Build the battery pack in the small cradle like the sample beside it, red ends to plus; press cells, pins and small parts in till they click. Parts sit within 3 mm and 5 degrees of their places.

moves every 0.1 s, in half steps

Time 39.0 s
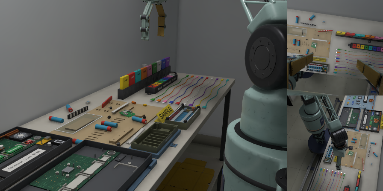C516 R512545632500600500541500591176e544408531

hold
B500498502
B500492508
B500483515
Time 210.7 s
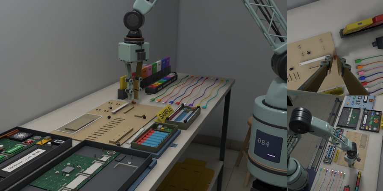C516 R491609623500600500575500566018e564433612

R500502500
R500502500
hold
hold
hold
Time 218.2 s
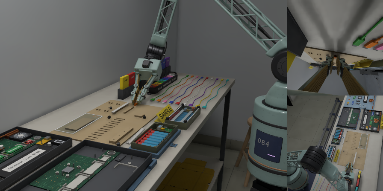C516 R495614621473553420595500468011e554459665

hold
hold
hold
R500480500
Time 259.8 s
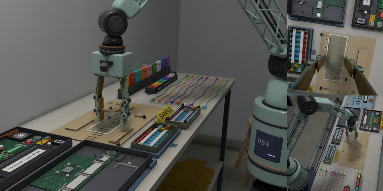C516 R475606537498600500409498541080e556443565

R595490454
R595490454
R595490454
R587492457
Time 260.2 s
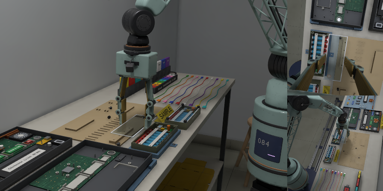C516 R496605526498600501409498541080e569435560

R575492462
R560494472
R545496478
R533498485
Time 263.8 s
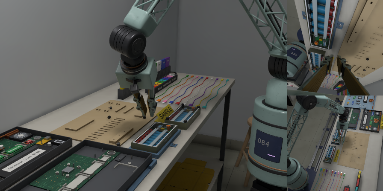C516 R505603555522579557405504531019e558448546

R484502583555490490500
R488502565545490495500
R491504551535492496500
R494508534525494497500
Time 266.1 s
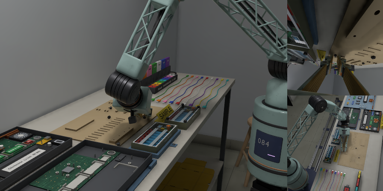C516 R502614571521553582403500525019e542471534

hold
R500500500
R500500500500500500481
hold
hold
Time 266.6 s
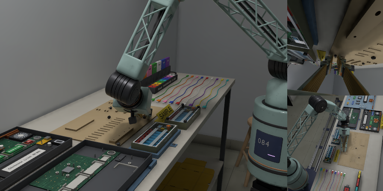C516 R502614571521553582403500525017e542471534

hold
hold
hold
hold
hold
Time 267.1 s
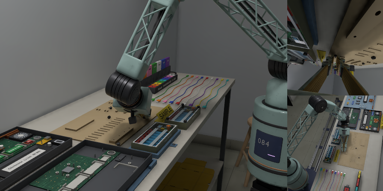C516 R502614571521553582403500525010e542471534

R499488496487502499500
R497480494473504496500
R496482493451508493500
R492494489434510490500
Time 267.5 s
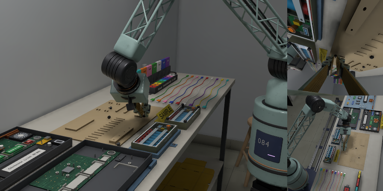C516 R501611570526570567404511526010e545462543

R493498484424510494500
R493502482422510501500
R493500479425508515500
R494502477428508529500
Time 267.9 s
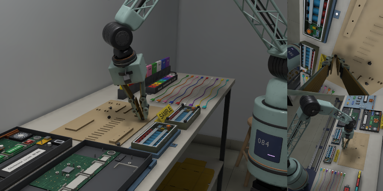C516 R500612565525595521405520522010e553445567

R499500479440510536500
R497500483453510538500
R500504486463508534500
R499510493473506524500
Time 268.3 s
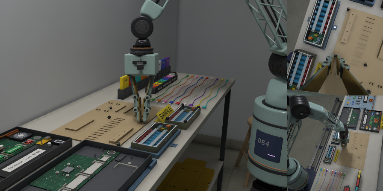C516 R500612562500599488403503524010e566432582

R497512497483504514510
R499508499493502504508
hold
hold
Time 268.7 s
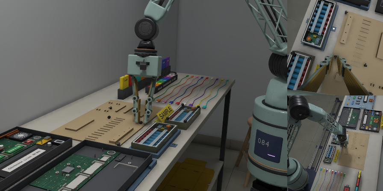C516 R500614561496599484403500525019e567431585

hold
hold
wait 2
R499488499507496493500
R497478494517494480500
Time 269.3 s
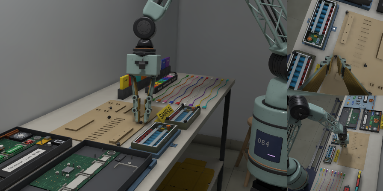C516 R500612561500599487403503523019e567432584

R494482491528492469500
R490492493540490461500
R492498491548490461500
R493498490557490466500
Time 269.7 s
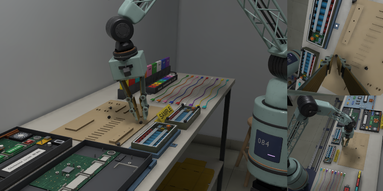C516 R498610559527595517405523521019e556442571

R494498489564490473500
R496500487572492488500
R500500489576492500500
R501500487569490507500
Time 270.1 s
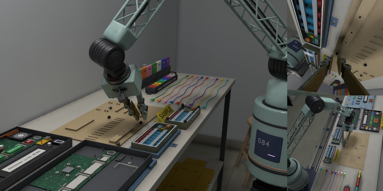C516 R498609557531573561405517527019e545460545

R500500489558490507500
R500500492545492506500
R500500494534494506500
R500500497524496504500
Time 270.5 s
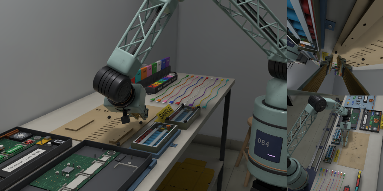C516 R498609555525554581404505526019e543474529

R501500499518498502500
R501502499516498502500
R501502499511498503500
R501500499507498501500
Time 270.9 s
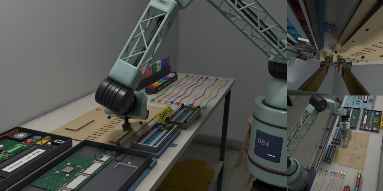C516 R498609555523546586403501525019e542479524

R500500500506498500500
hold
R500502500503500500500
hold
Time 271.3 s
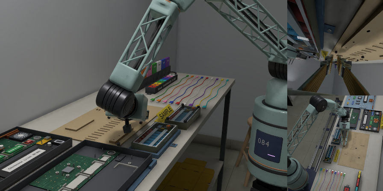C516 R498609555522544587403500525019e541481522

hold
R500500500
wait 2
R500510500
R499520499
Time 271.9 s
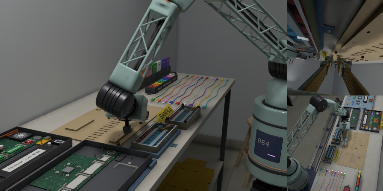C516 R498610555522544587403500525019e541481522

R497524500
R500518500
R500510500
hold
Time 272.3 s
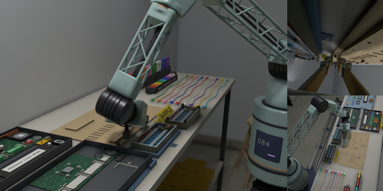C516 R498614555523543587403500525019e540485521

hold
R500500500500500500491
R500500500500500500481
hold
hold
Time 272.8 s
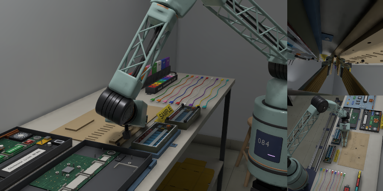C516 R498614555523543587403500525011e540484521

hold
hold
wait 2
R501486499489502494500
R503472497477504486500
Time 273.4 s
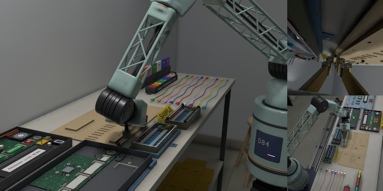C516 R498613554523545586403503525010e540483522

R506472497458508474500
R507482496441512463500
R510486499431514461500
R511488497428514467500
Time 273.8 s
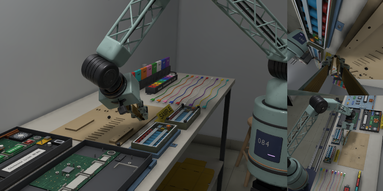C516 R500608554541566563409535523010e540470539

R513490496424510477500
R516490496419510487500
R520488497418510500500
R521488496419510512500
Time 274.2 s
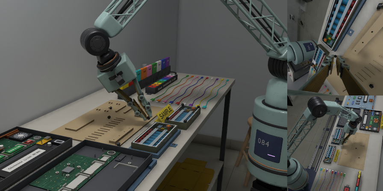C516 R503606553552584517415553501010e543456564

R524488493426510525500
R526488492436510535500
R526488492449510539500
R523490494463510539500
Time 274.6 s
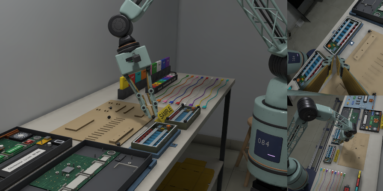C516 R509604551532591473405529486010e558438585

R518494496476510535500
R516496496486508528500
R513500496491504520500
R510504496494502514500
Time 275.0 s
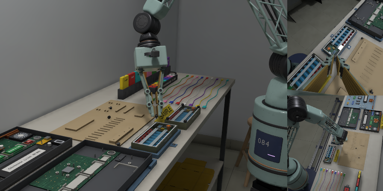C516 R512604550509591459401505489010e570429590

R506508497496502507500
R503508500497502503500
R501508501499500501500
R500504500
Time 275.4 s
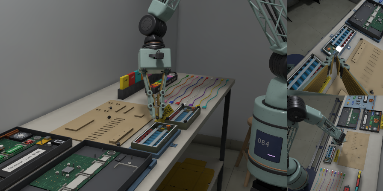C516 R513605550505590457401501490010e571428591

R500504500
hold
hold
R500500500
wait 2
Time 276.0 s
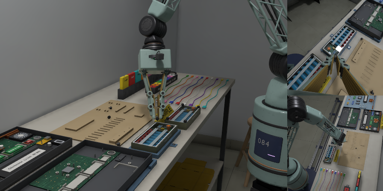C516 R513606549505590457401500490010e570429591

hold
R500506500501500501500
R499512499
R500514497
R500510497
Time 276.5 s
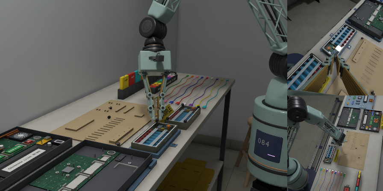C516 R513607549504590457401500490010e569429591

R501508499
hold
hold
R500512497
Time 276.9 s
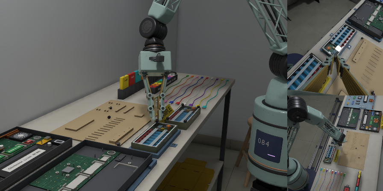C516 R513608549504590457401500490010e569429591

R500516497
R501518496
R501516496
R501516496
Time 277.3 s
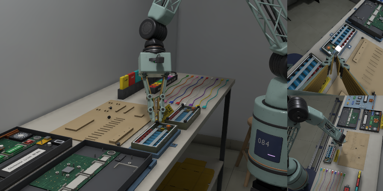C516 R513609549504590457401500490010e568430591

hold
hold
R501510499
R500504500503500500510
R500502500503500500506
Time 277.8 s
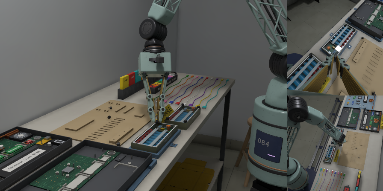C516 R513609549504590457401500490010e568430591

hold
hold
hold
hold
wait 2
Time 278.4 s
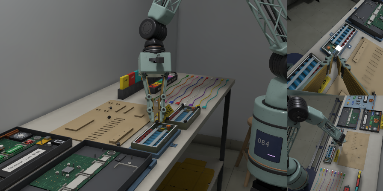C516 R513609549504590457401500490017e568430591

R499482501500506497500
R493466504497516491500
R480470511494538480500
R467488518493558467503
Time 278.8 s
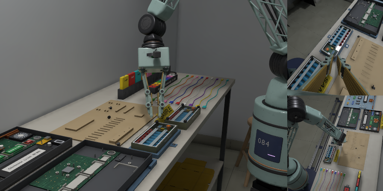C516 R511604551504589455400507505017e570428593

R462498521492566463500
R462502521490568462500
R465504521490568462500
R463502520490566462500
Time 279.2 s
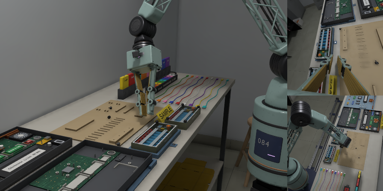C516 R503604555505585447422537551020e563433599

R466500520490566462500
R462504521490566459500
R463502520489564458500
R465504521488564459500
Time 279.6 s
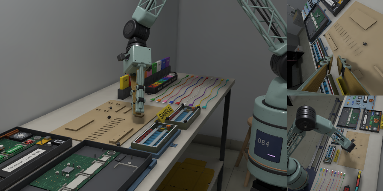C516 R495604560503579439471559575020e557438606

R465502521486564457500
R465502521488562456500
R463504520486560455500
R463502520485560456500
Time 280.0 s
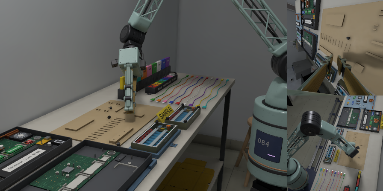C516 R487605564499573431530566569020e551444613

R465504521483560455500
R466502520482558453500
R465504521480558452500
R465504521479556450500
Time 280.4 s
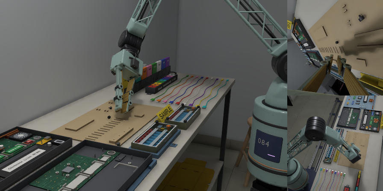C516 R479606569492565425577552537020e546449621

R466502520479554450500
R465504518479552453500
R469502517479546459500
R474502517482538465500
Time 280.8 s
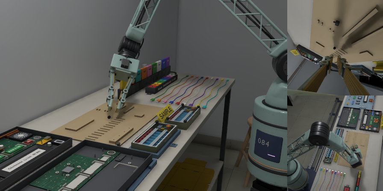C516 R471606573484557420598521496020e542455627

R482502513487530473500
R487502507490522482500
R490506504493516487500
R493510504496510490500
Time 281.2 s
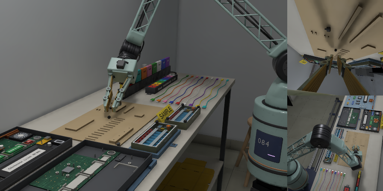C516 R468607575479554418597503478020e540457630

R496508501497506494500
R496508501497504497500
R499506501
R499506501
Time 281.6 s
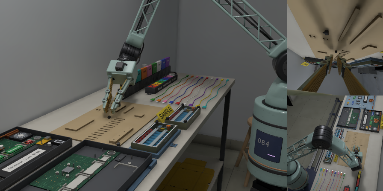C516 R467609575478553418597500474020e538459630

R500504500
hold
hold
hold
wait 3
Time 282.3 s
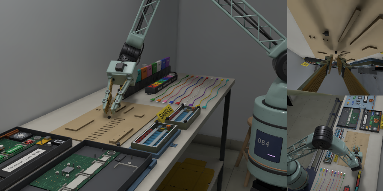C516 R467609575478553418597500474020e538460630

R501510499500502500500
R501520499
R500524500
R500520500
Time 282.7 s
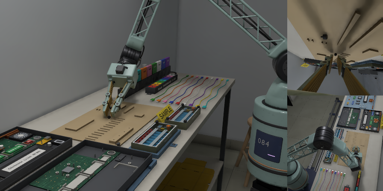C516 R467613575478553418596500474020e536462631

R500512500
hold
hold
R500500500501500499490
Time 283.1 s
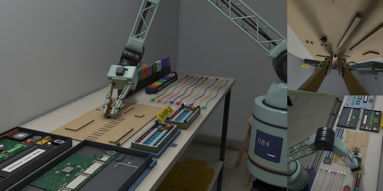C516 R467614575478553418596500474020e536463631

R500502500501500499490
R500502500501500501480
hold
hold
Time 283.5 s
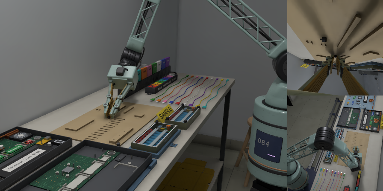C516 R467614575477553418596500474011e536463631

hold
hold
hold
R504486493501496496500
R507472482504490490500
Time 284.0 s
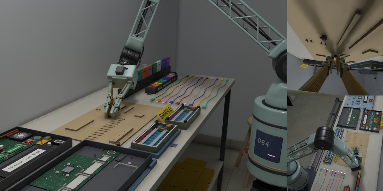C516 R468612574480554418597498475010e536462630

R516474456513476479500
R523486432520464469500
R530492417526456463500
R534492410530454462500
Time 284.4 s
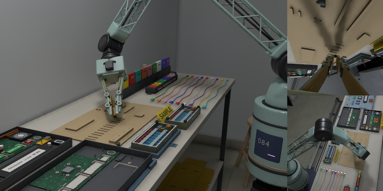C516 R474608559516567427597477500010e535460615

R536494408536458468500
R536494411540462475500
R537492415543466480500
R536492420544470488500
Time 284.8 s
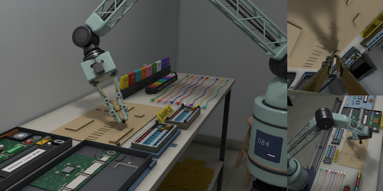C516 R481607541545579459589457515010e532462588

R536494420544472493500
R537494421542476500500
R536494422542478506500
R537492427542478512500
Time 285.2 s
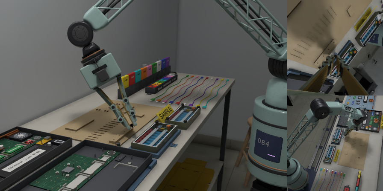C516 R489605524548588495587453516010e538462562

R539494428540480517500
R540496430538482521500
R539496431534482526500
R539496431531482531500
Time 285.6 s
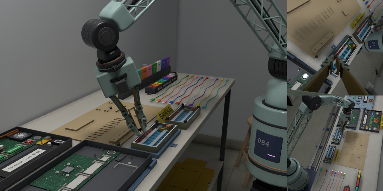C516 R498604508531591526592464517010e551458538

R541496434528484534500
R543496432525484537500
R541496437522486537500
R536496448517488534500
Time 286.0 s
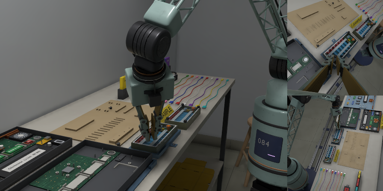C516 R507603494501589545597487522010e570453520

R526500461511490526500
R517502472508494517500
R511504480506496511500
R509508489504498507500
